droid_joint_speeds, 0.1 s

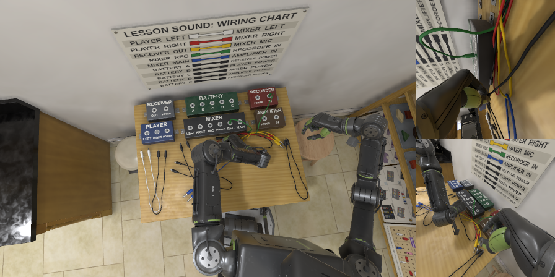R joints 54 26 -22 90 80 -99 1, 496 -117 1077, -32 29 -90, 65 76 1, 6, tips 15 32 124, 15 62 126, 6 43 74, -10 40 66, -22 39 60. L joints 82 12 -126 91 50 -109 91, 448 207 856, -22 76 -61, -95 -30 -3, 0, tips 11 -42 125, 17 -51 125, 6 -45 65, -10 -42 58, -21 -41 52. Torso joints 460. Base. Camera 239 246 1965, 21 3 -98, 13 -99 0

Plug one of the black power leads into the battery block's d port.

[0.00, 0.00, 0.00, 0.00, 0.00, 0.00, 0.00, 0.94, 0.000, 0.000, 0.000, 0.000, 0.000, 0.000, 0.000, 0.000, 0.000, 0.000, 0.000, 0.000, 0.000, 0.000, 0.000, 0.04, 0.03, 0.02, 0.07, 0.02, -0.04, 0.00, 1.00, -0.002, 0.045, 0.016, 0.001, -0.041, 0.017, 0.000, 0.010, 0.023, 0.002, 0.000, 0.024, 0.010, 0.001, 0.004, 0.000, 0.000, 0.000, 0.00]
